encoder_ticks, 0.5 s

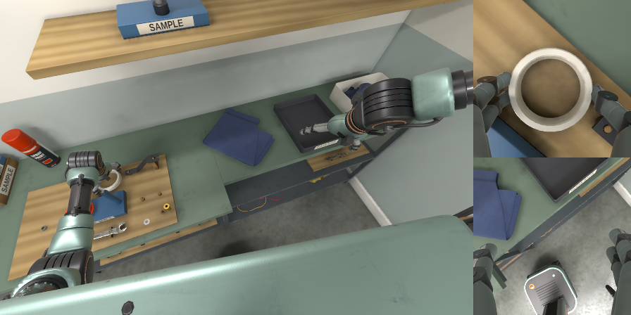R joints -20 126 142 -117 47 14, 418 -340 1127, 40 -12 -91, -43 -90 -7, 126, tips 0 -75 146, 12 74 147, -12 74 147. L joints 16 20 73 5 -75 135, 554 456 852, 25 28 -93, 75 -67 0, 88, tips 0 52 146, 12 -53 147, -12 -53 146. Torso joints 827. Base. Camera 121 -12 1574, 52 -9 -85, -17 -99 0
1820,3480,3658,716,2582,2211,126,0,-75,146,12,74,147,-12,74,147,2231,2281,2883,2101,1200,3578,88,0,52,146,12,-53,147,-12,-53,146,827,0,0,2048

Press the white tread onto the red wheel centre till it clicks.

1822,3477,3660,716,2585,2210,126,0,-75,146,12,74,147,-12,74,147,2216,2307,2962,2129,1140,3583,73,0,11,138,12,-19,143,-12,-19,144,827,0,0,2048
